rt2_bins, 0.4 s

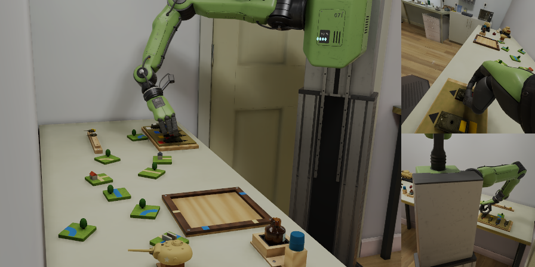R 329 -426 36, -22 24 -94, 74 67 0, 0, tips 18 40 105, 19 52 107, 7 43 71, -10 40 63. Base. Camera 1634 300 463, -87 -42 -27, -44 90 3

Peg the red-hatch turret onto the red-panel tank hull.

0 140 119 144 135 121 126 223 128 120 130 127 137 129 128 128 130 128 128 129 128 128 128
